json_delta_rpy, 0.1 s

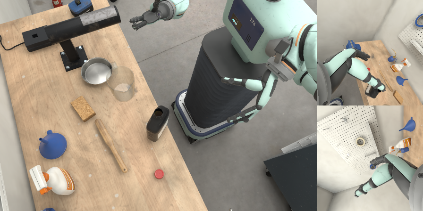R 480 -35 1368, 33 44 83, 89 15 -43, 81, tips 13 -11 103, 18 89 104, 3 90 105. L 406 305 1371, 78 -41 -48, -19 -88 44, 81, tips 13 10 103, 18 -89 104, 3 -89 105. Camera 664 433 1875, -18 -33 -93, -91 41 3

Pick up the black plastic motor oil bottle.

{"right": {"position": {"x": -1.5, "y": 25.2, "z": -30.6}, "rotation": {"roll": -8.2, "pitch": 2.7, "yaw": -3.4}}}
